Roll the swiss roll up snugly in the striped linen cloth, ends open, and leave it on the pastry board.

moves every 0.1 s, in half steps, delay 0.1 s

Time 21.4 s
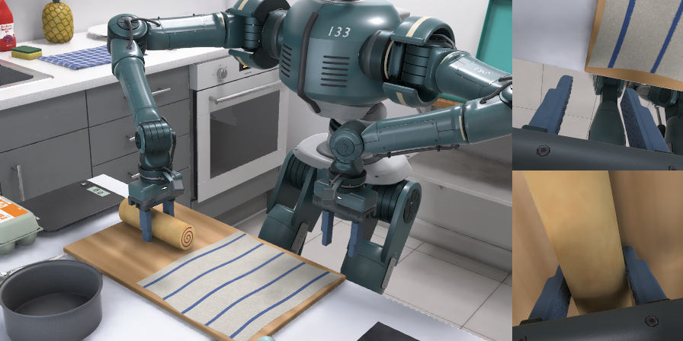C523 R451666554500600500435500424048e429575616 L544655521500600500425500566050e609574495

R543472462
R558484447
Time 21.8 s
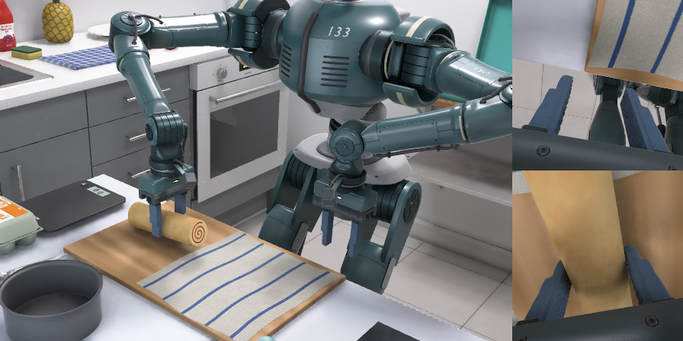C523 R459661547500600500435500424053e433574609 L544655521500600500425500566050e609574495

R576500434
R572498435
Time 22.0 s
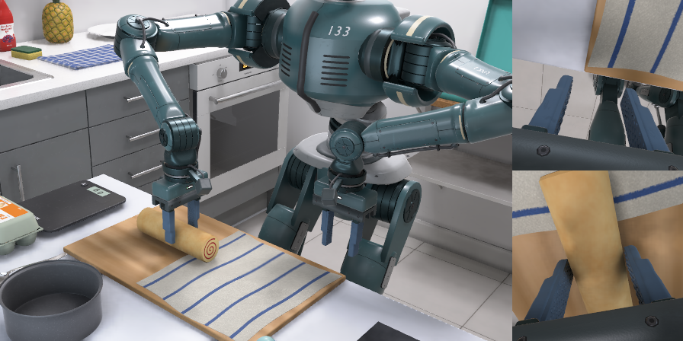C523 R466661540500600500435500424052e438575601 L544655521500600500425500566050e609573495

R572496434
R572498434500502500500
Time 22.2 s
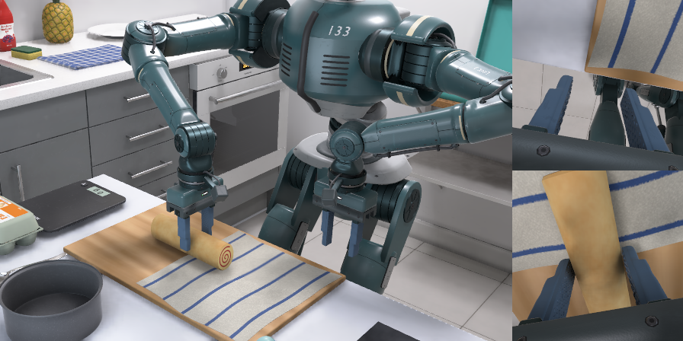C523 R474661533500600500435500424049e443576594 L544655521500600500425500566050e609573495

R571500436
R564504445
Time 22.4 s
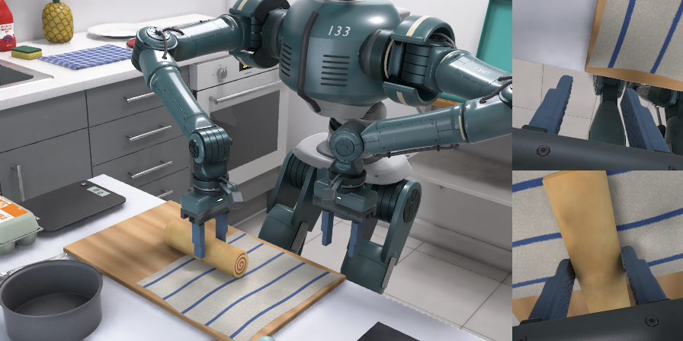C523 R481661526500600501434501425048e450578587 L544655521500600500425500566050e609573495

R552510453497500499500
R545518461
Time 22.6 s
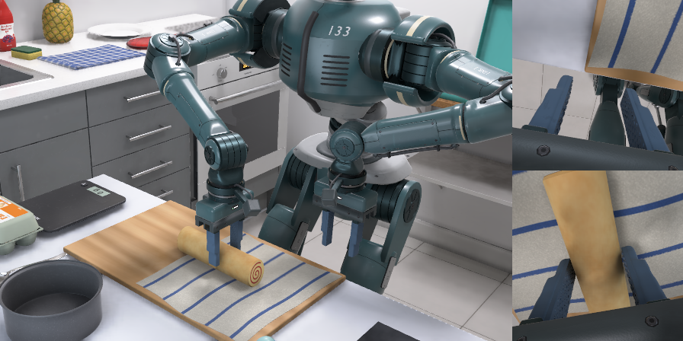C523 R489661519500600501434501425048e460581580 L544655521500600500425500566050e609573495

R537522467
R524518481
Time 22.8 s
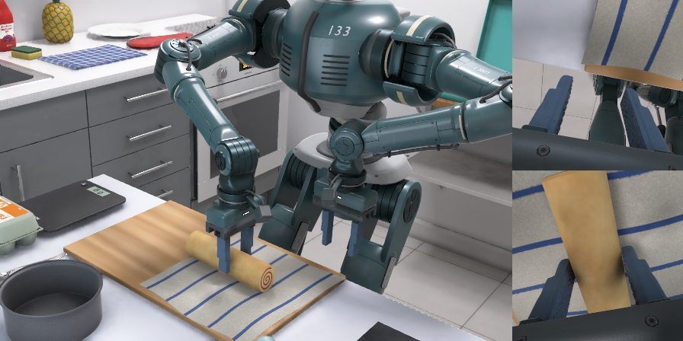C523 R493662515500600500434500425049e463582578 L544655521500600500425500566050e609573495

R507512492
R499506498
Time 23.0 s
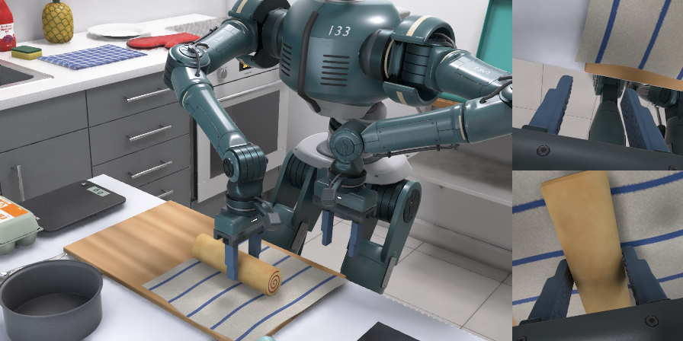C523 R496664513500600500434500425049e467584576 L544655521500600500425500566050e609573495

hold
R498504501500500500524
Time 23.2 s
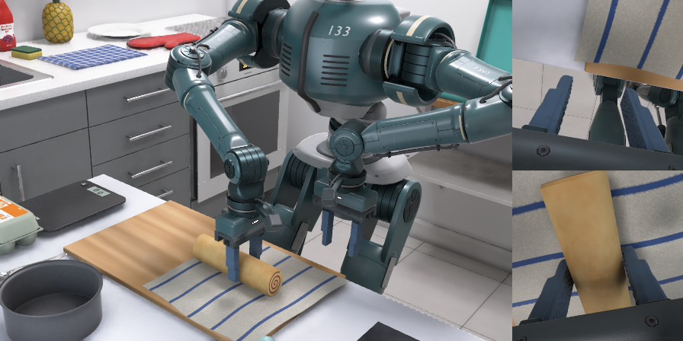C523 R496664513500600500434500425049e467584576 L544655521500600500425500566050e609573495

hold
hold
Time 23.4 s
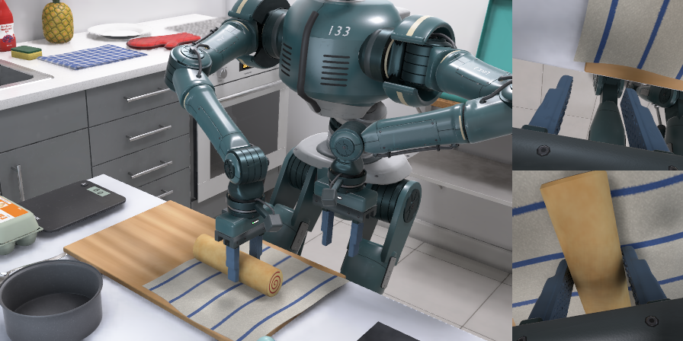C523 R496664513500600500434500425056e467584576 L544655521500600500425500566050e609574495

hold
hold
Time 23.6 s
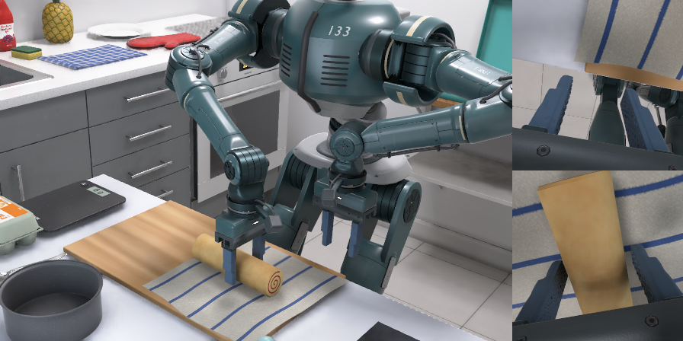C523 R496664513500600500434500425073e467584576 L544655521500600500425500566050e609573495

hold
R498502501
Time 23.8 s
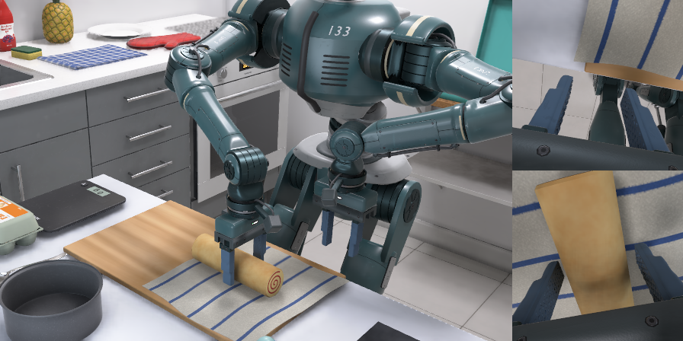C523 R496664513500600500434500425073e467584577 L544655521500600500425500566050e609573495

R492504506
R487508514
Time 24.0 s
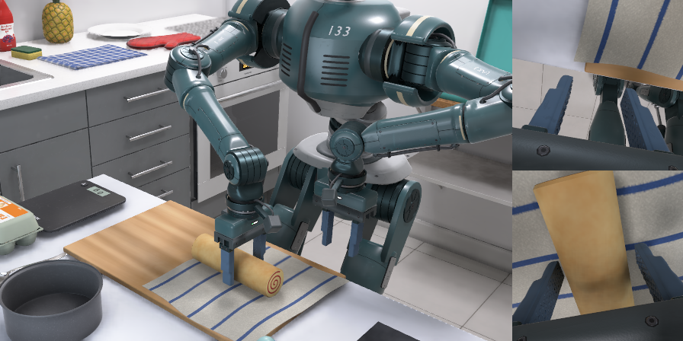C523 R495665513500600500434500425073e467584577 L544655521500600500425500566050e609573495

R483510515500500500497
R485510515500500500497
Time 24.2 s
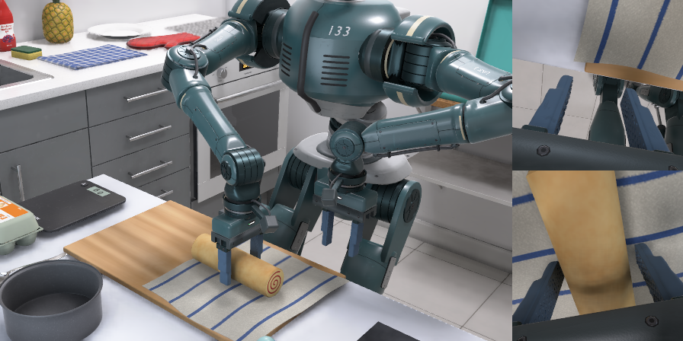C523 R494666515500600500434500425073e465584577 L544655521500600500425500566050e609573495

R488506508
hold
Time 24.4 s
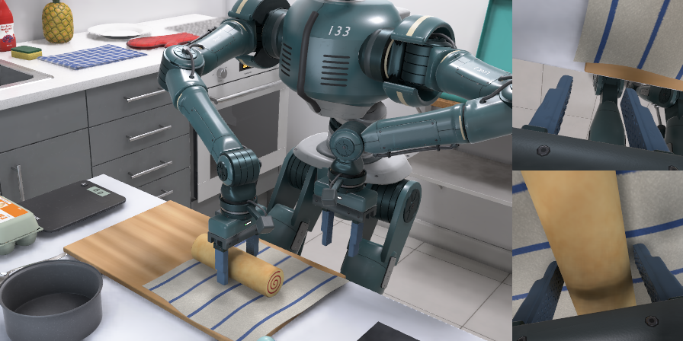C523 R492667516500600500434500425070e463585578 L544655521500600500425500566050e609573495

hold
hold
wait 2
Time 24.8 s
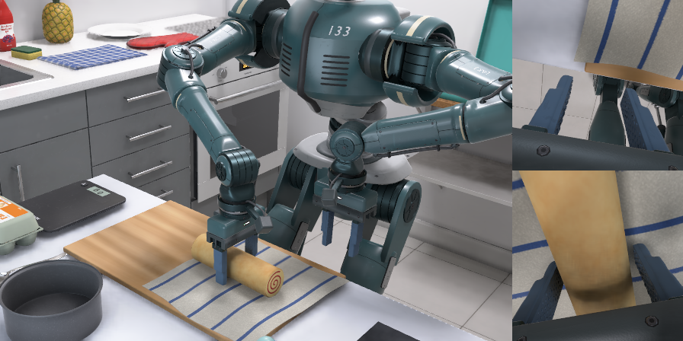C523 R492667516500600500434500425070e463585579 L544655521500600500425500566050e609573495

R500500500500500500476
hold
hold
